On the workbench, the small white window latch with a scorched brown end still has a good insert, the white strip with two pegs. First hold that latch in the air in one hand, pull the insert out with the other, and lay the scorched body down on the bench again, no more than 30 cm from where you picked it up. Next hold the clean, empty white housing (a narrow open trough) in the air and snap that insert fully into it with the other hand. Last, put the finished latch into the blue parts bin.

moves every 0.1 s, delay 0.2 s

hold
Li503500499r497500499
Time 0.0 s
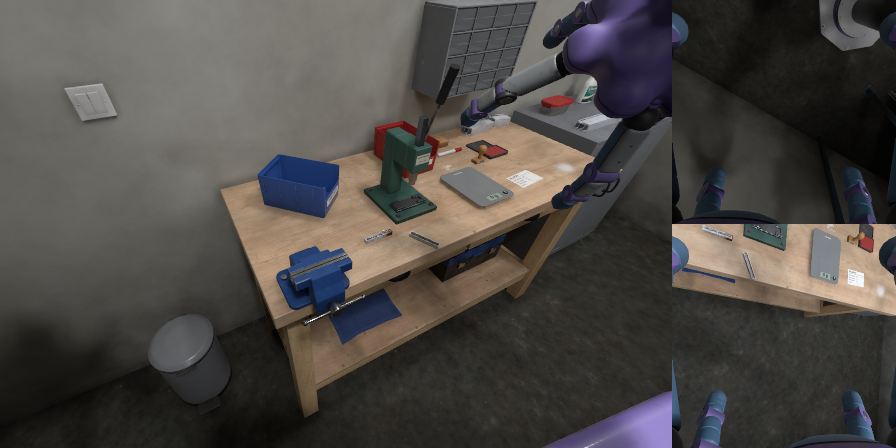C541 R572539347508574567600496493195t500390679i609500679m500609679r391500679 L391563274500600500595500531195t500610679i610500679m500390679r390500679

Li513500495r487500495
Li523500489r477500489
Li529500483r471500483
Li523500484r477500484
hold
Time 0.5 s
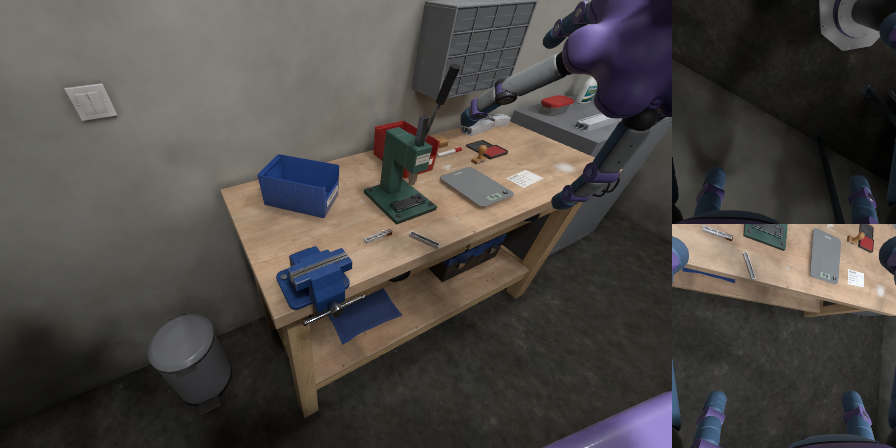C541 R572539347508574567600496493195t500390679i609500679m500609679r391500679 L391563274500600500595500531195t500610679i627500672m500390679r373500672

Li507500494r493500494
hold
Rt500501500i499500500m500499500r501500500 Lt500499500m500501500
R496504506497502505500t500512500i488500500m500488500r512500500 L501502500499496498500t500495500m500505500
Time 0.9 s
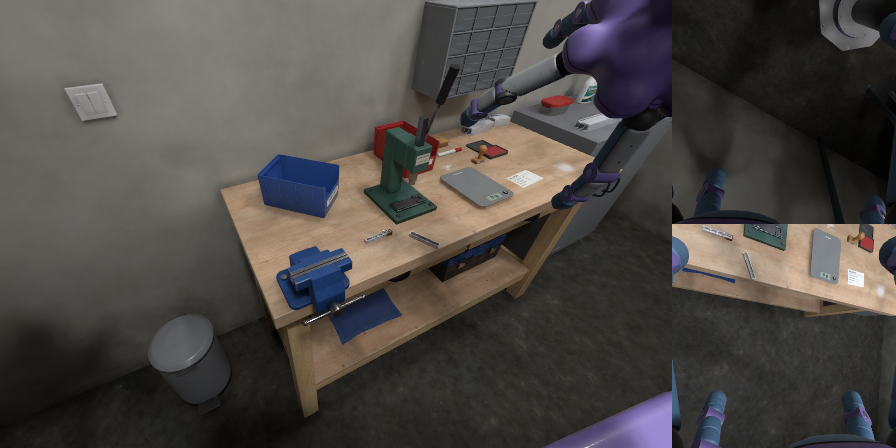C541 R572539347508574567600496493195t500390679i609500679m500609679r391500679 L391563274500600500595500531195t500610679i645500658m500390679r355500658

R490510516493505513500 L501506501497490494500m500505500
R485515527489507520500t500510500i489500500m500489500r511500500 L501510503495484491500t500496500m500505500
R481518534487509524500t500506499i490500499m500490499r510500499 L502512503494481490500t500497500m500505500
R479520538486510526500t500505500i489500500m500489500r511500500 L504513503493479489500t500497500m500505500
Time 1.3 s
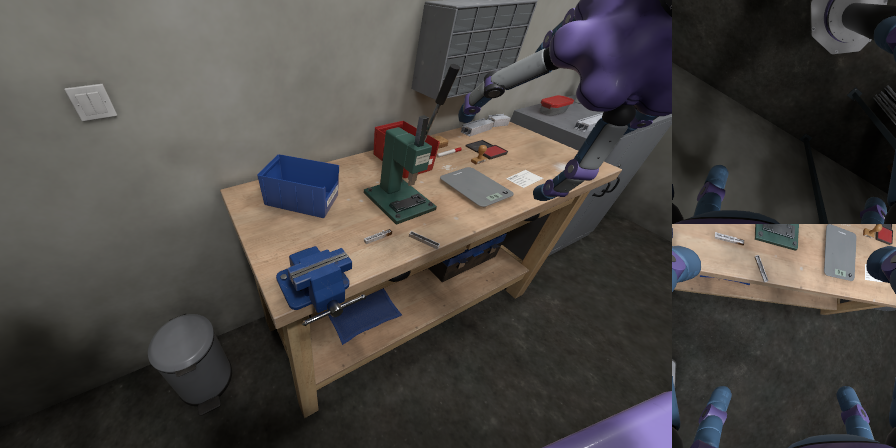C541 R569542352502579561599508488177t500402679i598500679m500598679r402500679 L391565274506600498592496540190t500605679i646500657m500395679r354500657

R476520539486511527500t500505500i489500500m500489500r511500500 L503513503493478488500t500497500m500504500
R476521540486512528500t500507500i488500500m500488500r512500500 L503513505492478488500t500497500m500504500
R476521539486513528500t500508500i489500500m500489500r511500500 L504513505491478488500t500497500m500504500
R475521536486513528500t500509500i489500500m500489500r511500500 L504513505490478488500t500497500m500504500
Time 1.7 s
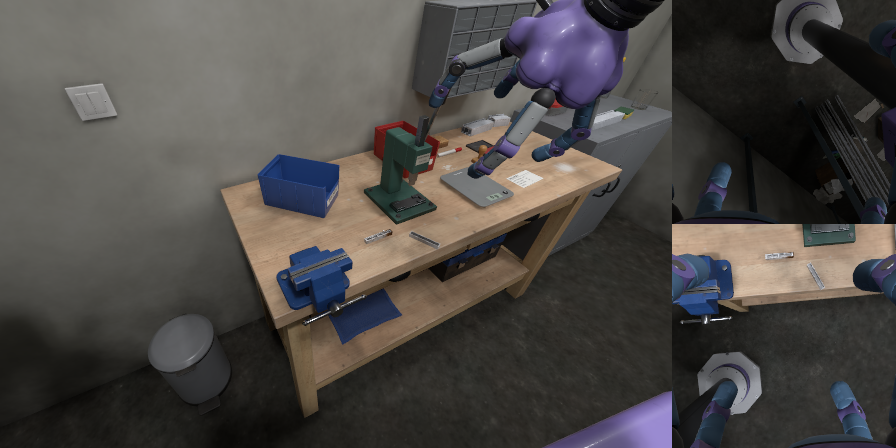C541 R559551367478587544587538468158t500408679i586500679m500586679r414500679 L393570276524597492573487567180t500601679i646500657m500401679r354500657

R473521534486513528500t500509500i488500500m500488500r512500500 L503513507490478488500t500497500m500504500
R474522531486513528500t500509500i488500500m500488500r512500500 L504512508490478489500t500497500m500504500
R475522529487514527500t500509500i488500500m500488500r512500500 L505511509489479489500t500497500m500504500
R476522528488515527500t500509500i488500500m500488500r512500500 L505511510489480489500t500497500m500504500
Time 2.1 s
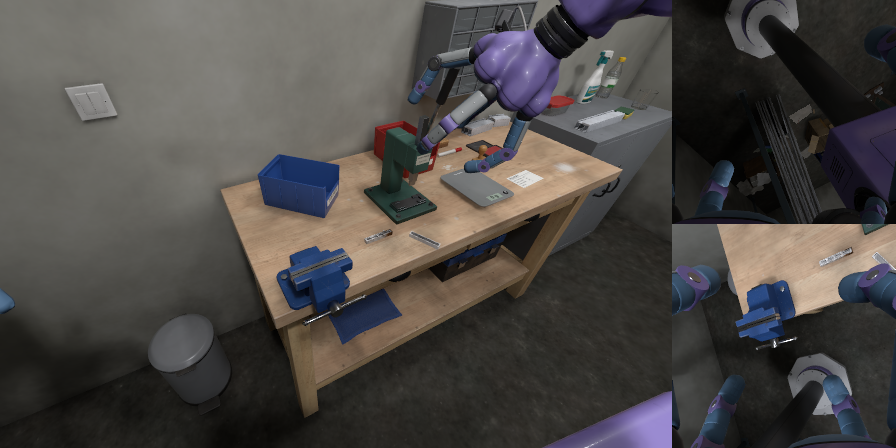C541 R547560381451581532558558442133t500419679i572500679m500572679r428500679 L395576278544589490544488589171t500597679i646500657m500406679r354500657

R479522528488516527500t500509500i488500500m500488500r512500500 L505511511489480490500t500497500m500504500
R484522525490516525500t500511500i488500500m500488500r512500500 L505509510490483491500t500497500m500504500
R488521520492515521500t500512500i488500500m500488500r512500500 L503507509492486493500t500502500m500505500
R492519516493514518500t500512500i487500500m500487500r513500500 L503505508493488494500m500505500
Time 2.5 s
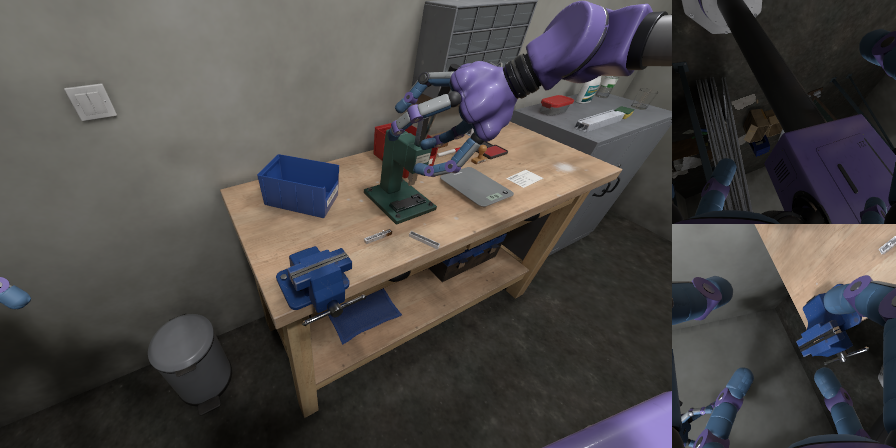C541 R537569393430564532519560422107t500431679i558500679m500558679r442500679 L398580283560580492514499599163t500593679i646500657m500410679r354500657

R494518514494513516500t500512500i487500500m500487500r513500500 L503505509493489494500m500505500
R495519512495513515500t500512500i487500500m500487500r513500500 L502506510492489493500m500505500
R498519511496512515500t500512500i487500500m500487500r513500500 L504506511491489494500m500505500
R498519510496513515500t500512500i494500500m500494500r506500500 L504506512490489494500m500505500
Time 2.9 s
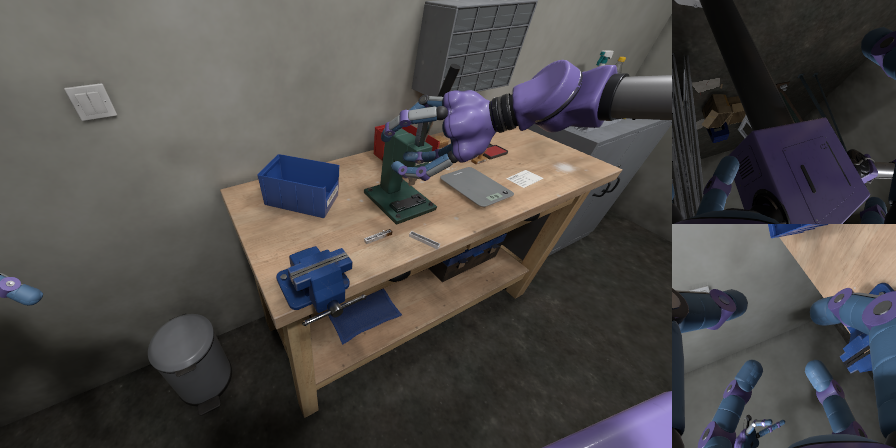C541 R534577400423549540488552415077t500446679i543500679m500543679r457500679 L400582287569572495497510599159t500595679i646500657m500416679r354500657

R498523509494516517500t500513500i494500500m500494500r506500500 L505507517488487492500m500505500
R499525508493518520500t500513500 L506509519485484490500m500505500
R500523506494518521500t500501499i495500498m500495498r505500498 L507509521483482489500m500505500
R500519504495517519500t500504498i490500496m500490496r510500496 L506509524483482489500m500505500
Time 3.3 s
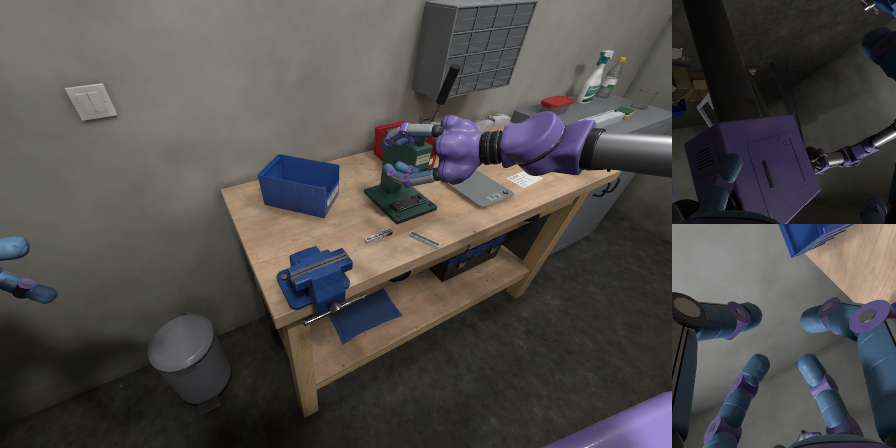C541 R533585405423534554459538417052t500462679i533500679m500533679r467500679 L402584293577563498480527594154t500595679i646500657m500422679r354500657

R501516501495516518500t500503499i497500499m500497499r503500499 L507508525483483489500m500505500
R502514499494515517500t500508499i494500498m500494498r506500498 L507508526482484490500m500505500
R503513498494515517500t500509497i491500496m500491496r509500496 L506508526482485490500m500505500
R504513498494515517500t500500501i504500502m500504502r496500502 L506508526483486490500m500505500
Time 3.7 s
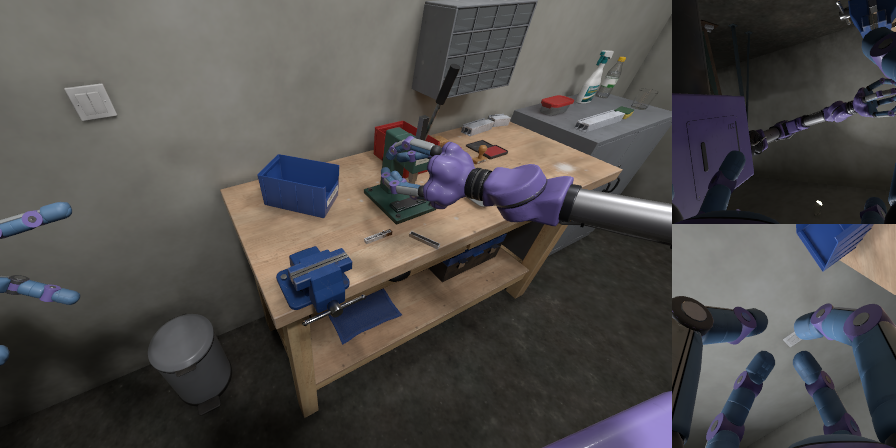C541 R534593406430518570432516428039t500468678i526500677m500526677r474500677 L405588303586550505464554576148t500595679i646500657m500427679r354500657

R505515497492515518500 L506507526484487491500m500505500
R506516496490516519500 L506507527483487491500m500505500
R507517497489517520500t500499501i504500501m500504501r496500501 L506507528482487491500m500505500
R507517497488518520500 L506507529482487491500m500505500
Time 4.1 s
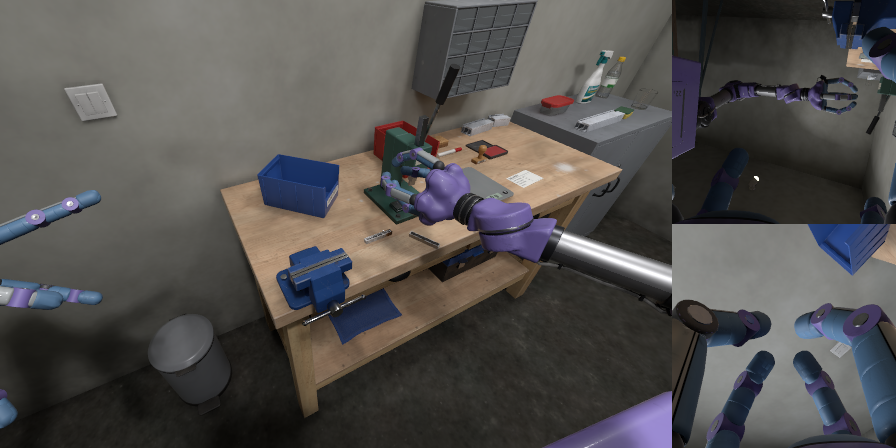C541 R536598406444510582417489445039t500470678i528500678m500528678r472500678 L407590315591539511461576551143t500595679i646500657m500433679r354500657

R507518498486518520500 L506507530482487491500m500505500
R506518499485518520500 L506508531481487490500m500505500
R506519501483518520500 L507507532481487490500m500505500
R505518503482518520500 L507507533480487490500m500505500
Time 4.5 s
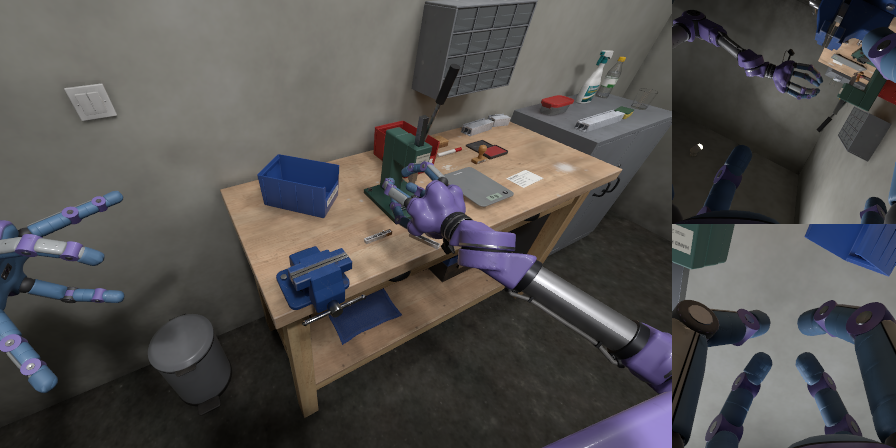C541 R540606405464513592415456473042t500469679i530500679m500530679r470500679 L410593327593530519466592521137t500596679i646500657m500439679r354500657

R503518505480518520500 L507507534479487489500m500505500
R501518506479517520500 L507508534479487489500m500505500
R498517507479517520500 L507508535479487489500m500505500
R494516507478517519500 L507507535479487489500m500505500
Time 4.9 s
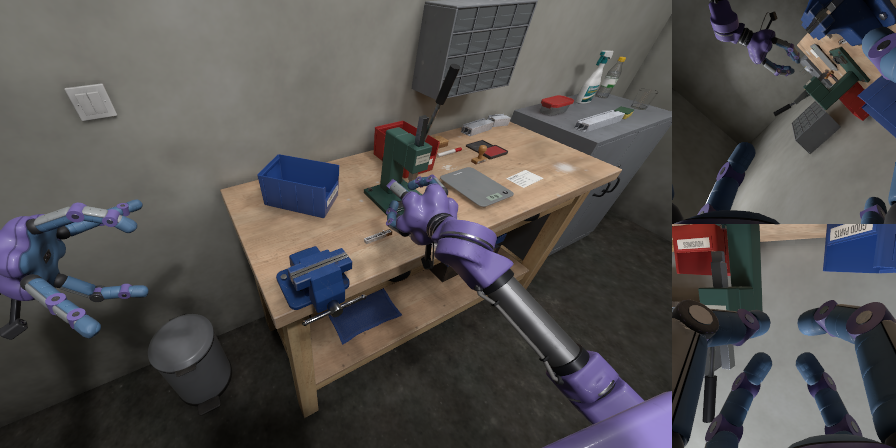C541 R542614407482531593430429510042t500469679i531500679m500531679r469500679 L413596342593522528481597486132t500595679i646500657m500444679r354500657

R490516508477517518500 L506507535479487490500m500505500
R488516509476517517500 L506507535479487490500m500505500
R487517509476517516500 L507508534479487489500m500505500
R486519509476518515500 L506508534479487489500m500505500
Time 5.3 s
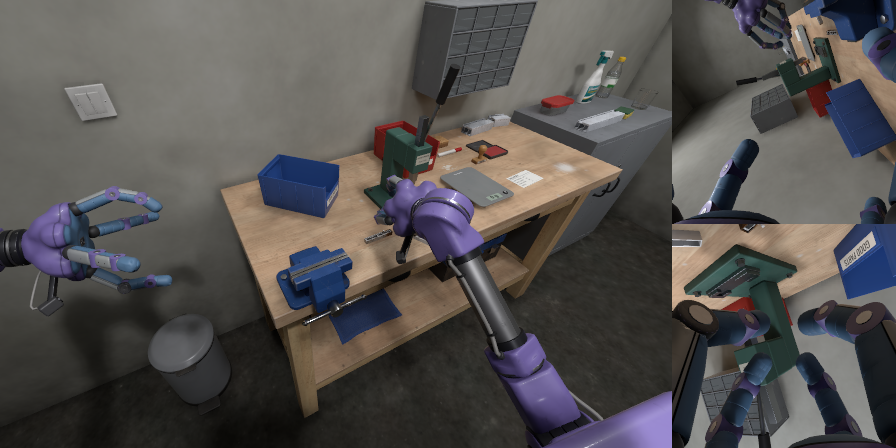C541 R539622409491556583459423548042t500469679i531500679m500531679r469500679 L416599357591518538501589455126t500595679i646500657m500450679r354500657

R485521509476519514500 L506507533480488490500m500505500
R483522510477520512500 L506505530482489491500m500505500
R483524509477520511500 L505506526484490491500m500505500
R485525507479519510500 L503504522487491492500m500505500
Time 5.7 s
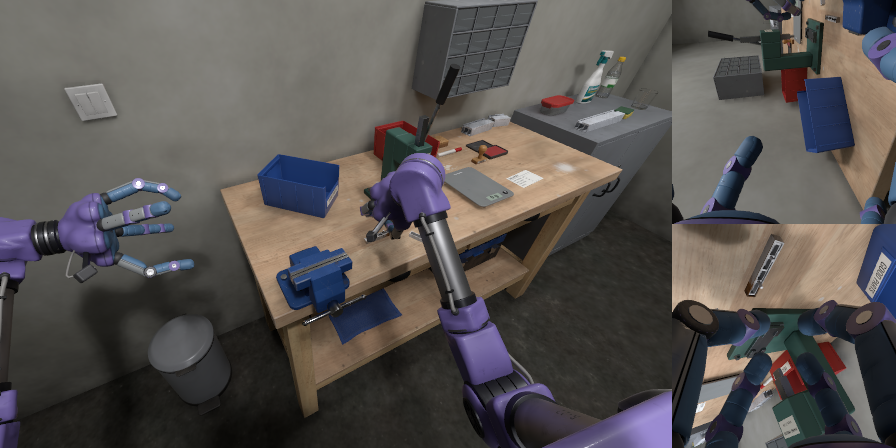C541 R533631413495580560492439579042t500469679i531500679m500531679r469500679 L418602372586517548524570432120t500595679i646500657m500456679r354500657

R488524506481517508500 L503504519489492494500m500505500
R490523504484515507500 L503503516491494495500m500505500
R492519503487512506500 L502503512493495496500m500505500
R496511501493506503500 L501501506496497498500m500505500
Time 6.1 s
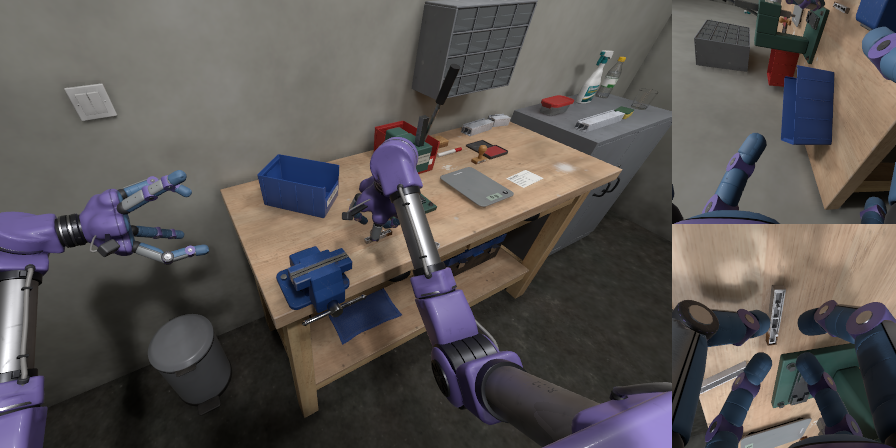C541 R527642415497593535521466592042t500469679i531500679m500531679r469500679 L420604381582517555540552424114t500595679i646500657m500462679r354500657

Lm500505500
Lm500505500
Lm500506500
Lm500506500
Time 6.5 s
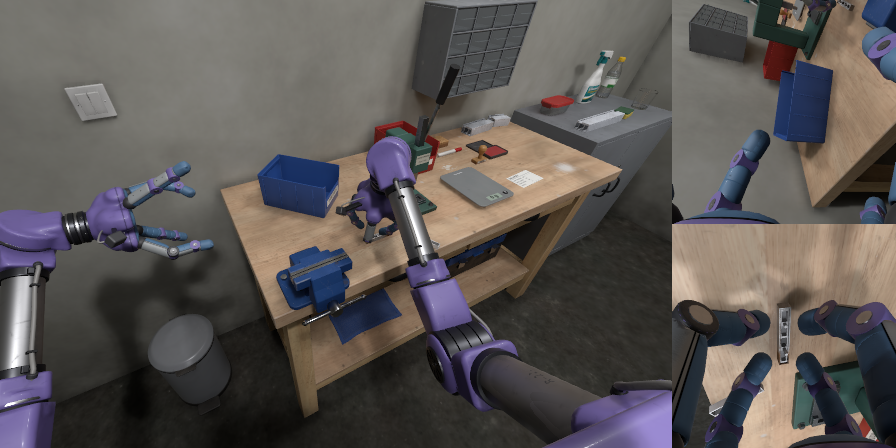C541 R525646415496596527530475592042t500469679i531500679m500531679r469500679 L420604384580518557544547423109t500595679i646500657m500467679r354500657

Lm500506500
R501505504496500500500 Lm500506500
R502510509491501499500 Lm500506500
R502514512488501498500 Lm500506500
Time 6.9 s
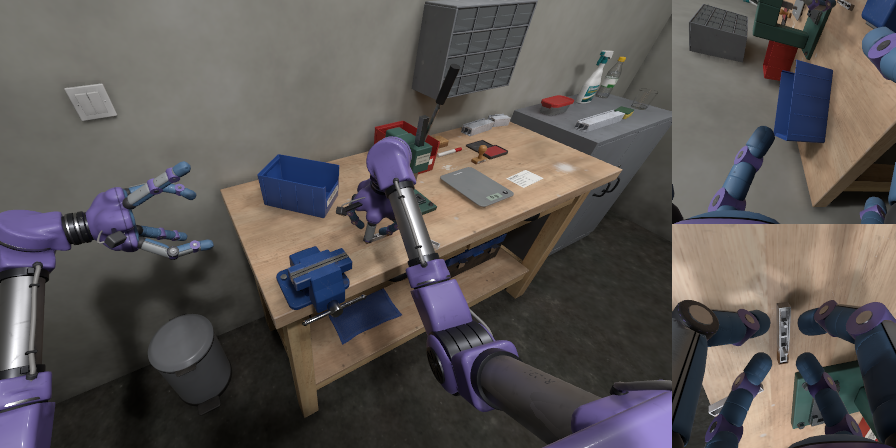C541 R525647415496596527529476592042t500469679i531500679m500531679r469500679 L420604384580518557544547423102t500595679i646500657m500474679r354500657

R502515512487500498500 Lm500506500
R503515511487500498500 Lm500506499
R503514509489500498500 Lm500507499
R501515505493500499500 Lm500506500
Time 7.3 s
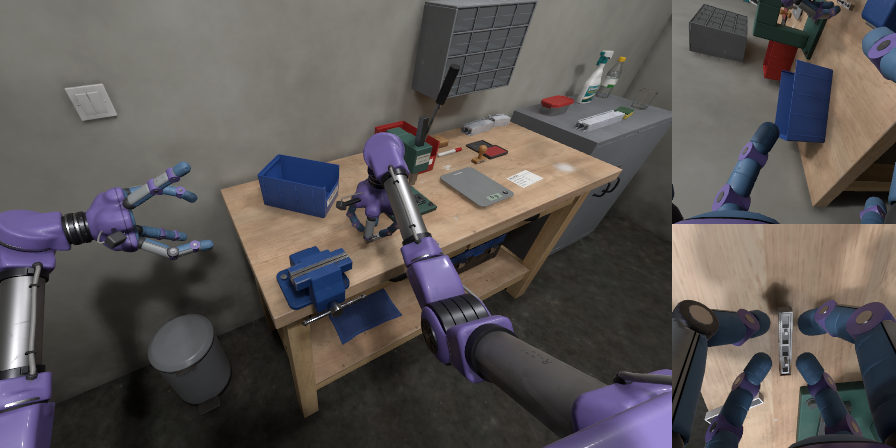C541 R526653419498600509530492595042t500469679i531500679m500531679r469500679 L420604383580518557544547423095t500595679i646500657m500481680r354500657

R500516502 Lm500505500
R500514501 Lm500506500
R500511500 Lm500506500
R500506500 Lm500506500
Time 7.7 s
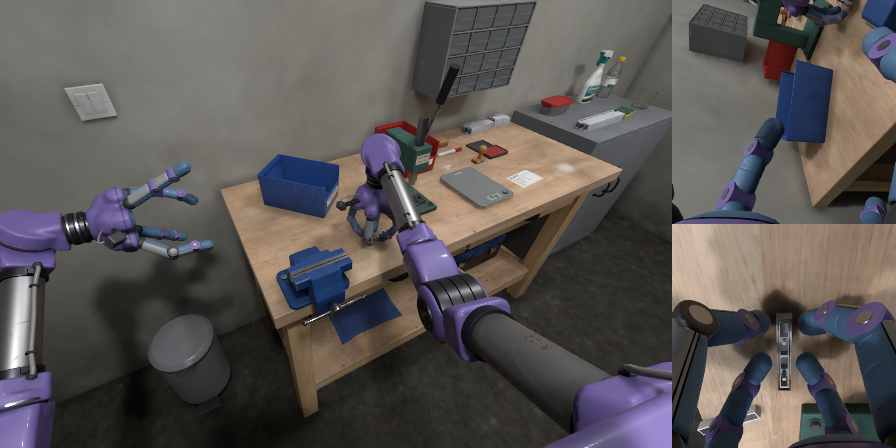C541 R527659421500600500530500595042t500469679i531500679m500531679r469500679 L420604383580518557544547423089t500595679i646500657m500487679r354500657

R500503500500500500500 Lt500486500i499500501m500504497r501500501
Li499500500m500503499r501500500
Lt500487500
Rt500502500i498500500m500498500r502500500 Lt500491499i501500499
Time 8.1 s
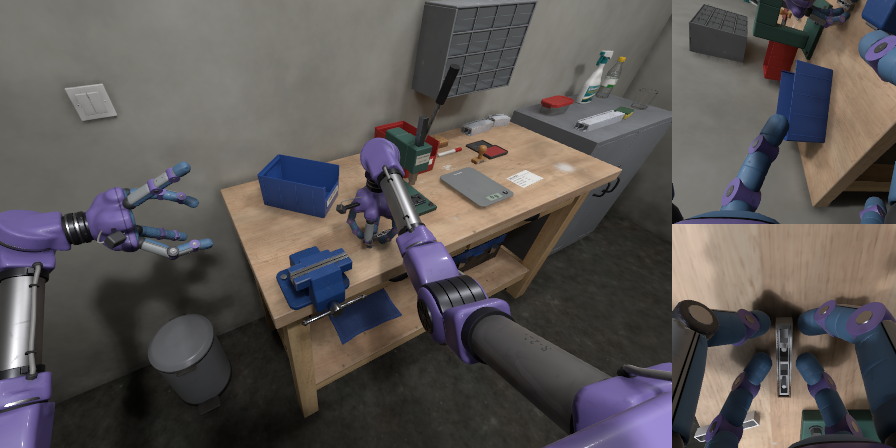C541 R527661421500600500530500596041t500469679i530500679m500530679r469500679 L420604384580518557544547423075t500588680i646500658m500494678r354500657

Rt500505500i495500500m500496500r504500500 Lt500493499r497500497
Lt500495500i501500500
Rt500505500i495500500m500496500r505500500 Lt500495500
Rt500505500i495500500m500495500r505500500 Lt500494500
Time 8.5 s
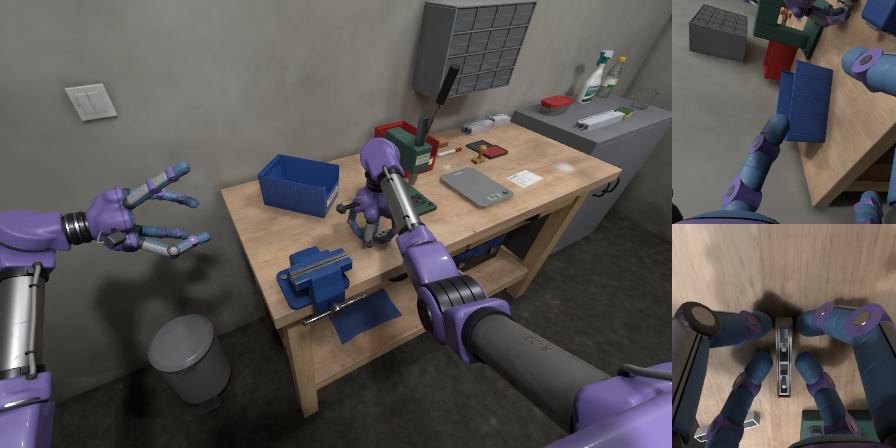C541 R527661421500600500530500596036t500472679i528500679m500528679r472500679 L420604383580518557544547423062t500576679i647500657m500494679r359500662

Rt500505500i495500500 Lt500495500
Rt500505500i495500500m500495500r505500500 Lt500495500
Rt500499500i500500499m500495500r505500500 Lt500495500
Rt500499500i501500500m500499500r502500500 Lt500495500
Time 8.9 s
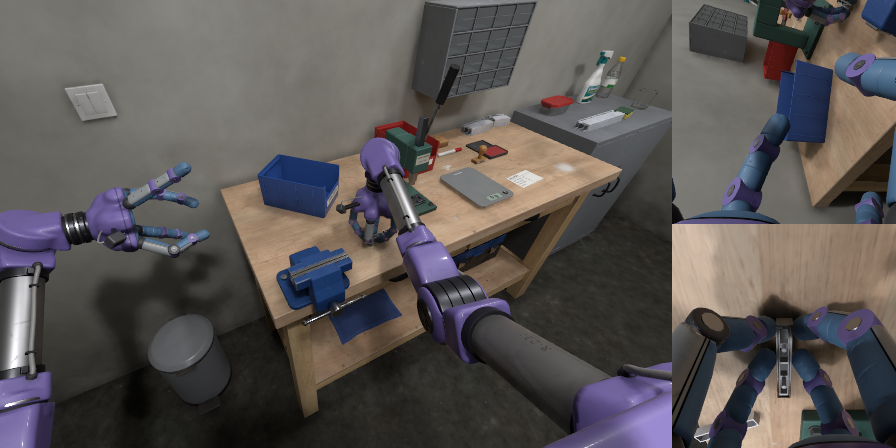C541 R527661421500600500530500596027t500478679i523500679m500524679r476500679 L420604383580518557544547423056t500570679i645500658m500494679r359500662

Rt500508496i488500494m500490494r510500494 Lt500495500
Rt500519490i474500485m499476485r523501485 Lt500495500
Rt500526484i463499475m499465475r534501475 Lt500495500
R500501500t500524485i467495477r532503478 Lt500495500
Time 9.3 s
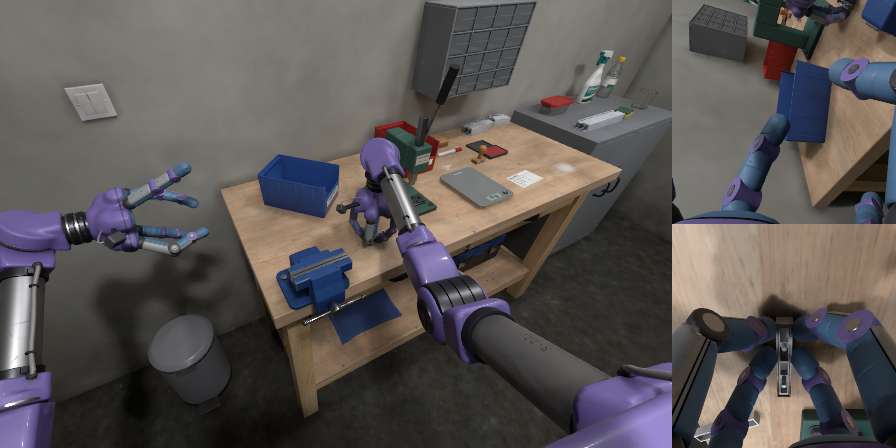C541 R527661421500600500530500596022t500479678i521501678m501520678r480499678 L420604383580518557544547423050t500564679i645500659m500494679r359500662

Ri471490480m494471480r526509482 Lt500495500
Rr526511483 Lt500495500
Ri471488481 Lt500495500
R500501500i471487480r526512482 Lt500495500
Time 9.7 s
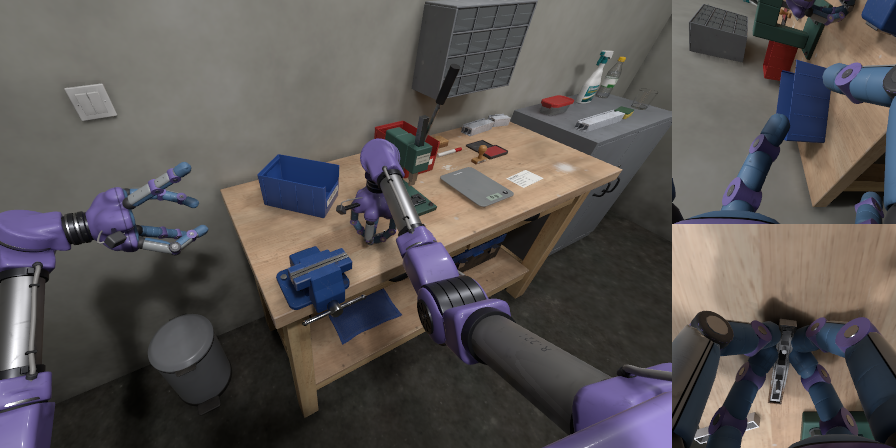C541 R527661421500600500530500596013t500483676i515507675m503516675r486493674 L420604383580518557544547423044t500558679i645500659m500494679r359500662

Lt500495500
Ri471485479m494472480r526514481 Lt500495500
R500502500 Lt500495500
Ri471484479r526515482 Lt500495500
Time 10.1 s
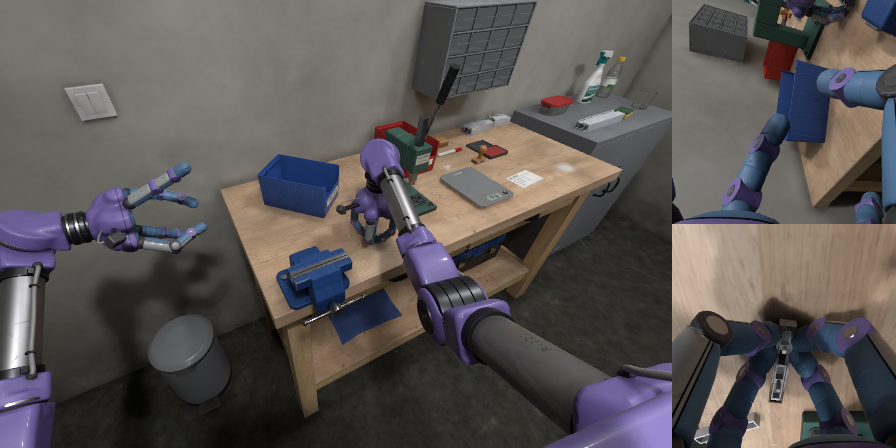C541 R527661421500600500530500596013t500483676i515506675m503516675r486494674 L420604383580518557544547423038t500551679i645500659m500494679r359500662

Ri471483479m493471480r526516482 Lt500495500
Lt500495500
Rt500522485i471481478r526518481 Lt500495500
Lt500495500
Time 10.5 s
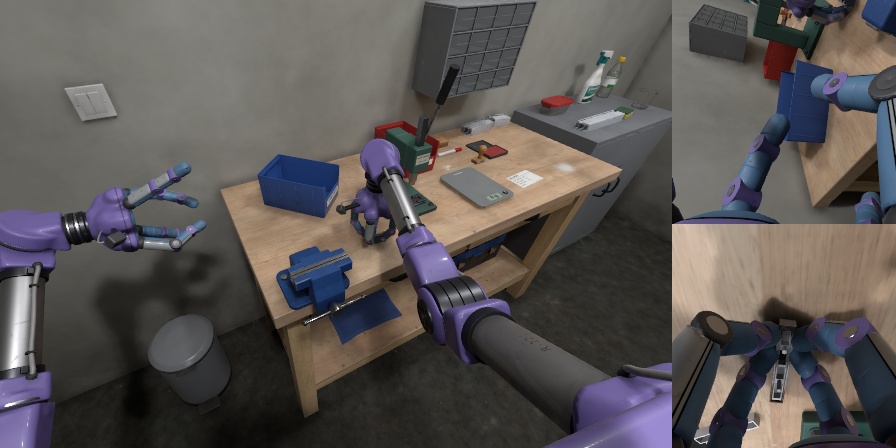C541 R527661421500600500530500596013t500483676i515506675m503516675r486494675 L420604383580518557544547423031t500545679i645500659m500494679r359500662

Ri471480478m492471480r526519481 Lt500495500
R500498500 Lt500488500m500490500
R500488500i471478478m491471480r526520481 Lt500488500
R497478500501497499500 Lt500487500
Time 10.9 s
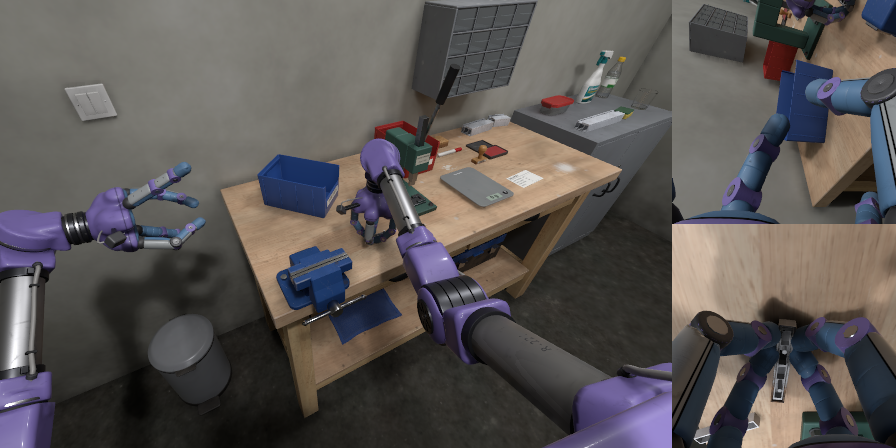C541 R527661421500600500530500596013t500483676i516506675m503516675r486495675 L420604383580518557544547423025t500539679i645500659m500494679r359500662

R494474500504490499500i471477478r526522481 Lt500487500
R489476499507482499500 Lt500488500
R485477498509475498500 Lt500498498i500500499m500504498r496500497
R480476498509470498500i471477477m489471479r526522480 Lt500499500i501500499m500499500r495500496
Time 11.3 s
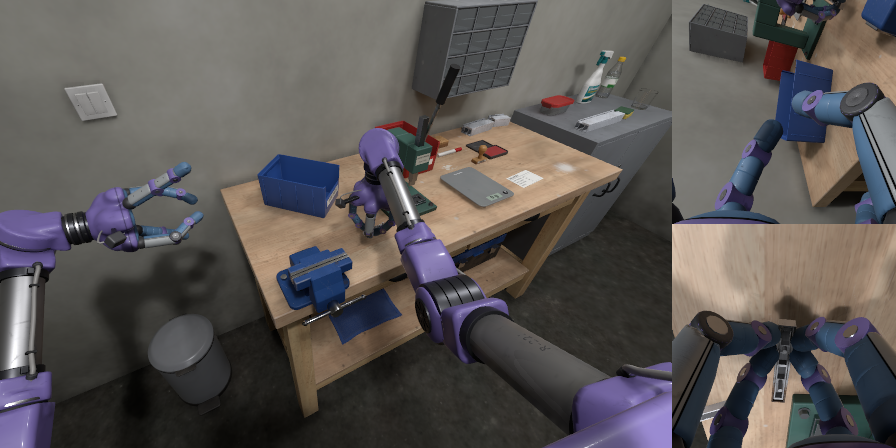C541 R525653421500600504520496598013t500483676i516506676m503516676r486495675 L420604383580518557544547423018t500522679i645500659m500485679r359500662

R477478497509469499500 Lt500498500i502500498m500499500
R475481497510469499500 Lt500496501i503500497m500498501
R473484496510468499500 Li504500496
R471486497509468500500t501523484m488471479
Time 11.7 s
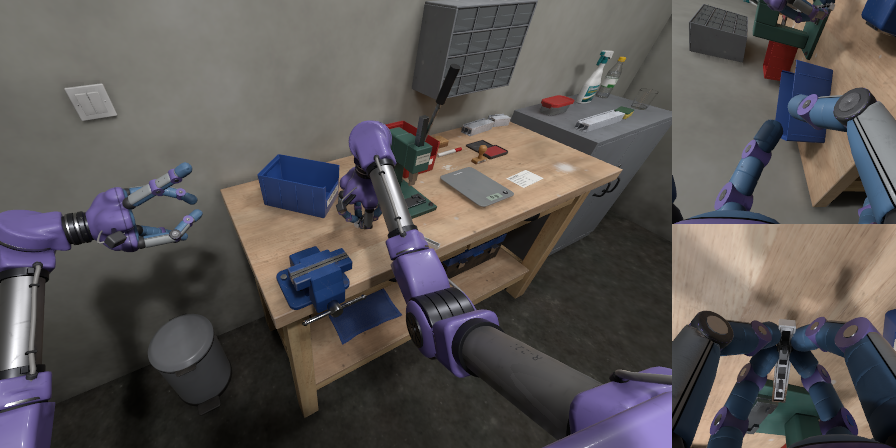C541 R516643420497598518477482596013t500483676i516506676m503516676r485495675 L420604383580518557544547423014t500518679i643500660m500485678r355500659

R470487497509468500500
R469489497509468500500
R469490496510468499500
R469491497510469499500
